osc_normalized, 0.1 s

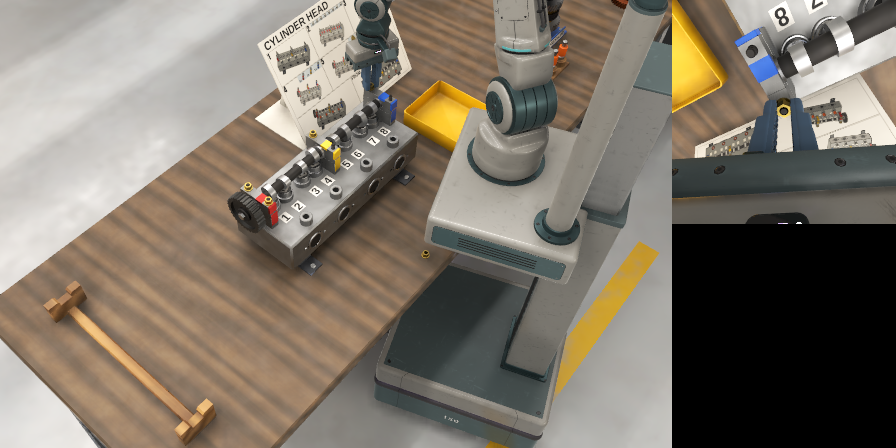R 401 -97 202, -1 0 -100, 66 75 -1, 12. Base. Camera 25 1101 1312, 22 -57 -80, -93 -36 0

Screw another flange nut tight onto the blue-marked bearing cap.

[-0.003, 0.005, 0.000, 0.009, 0.001, -0.319, 0.89, 0.000, 0.000, 0.000]
